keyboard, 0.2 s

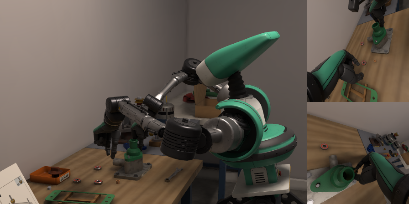R -57 487 1711, 2 100 -2, -46 2 89, 5, tips 14 31 124, 16 59 124, 7 44 69, -10 40 61, -21 40 55. L -146 438 1457, -1 100 0, 46 1 -89, 15, tips 15 -26 124, 15 -68 126, 6 -44 74, -10 -40 66, -21 -39 59. Base. Camera 575, 0 17 99, 100 -1 0

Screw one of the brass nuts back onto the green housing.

R> d1 k1 q23 x1 L> x1
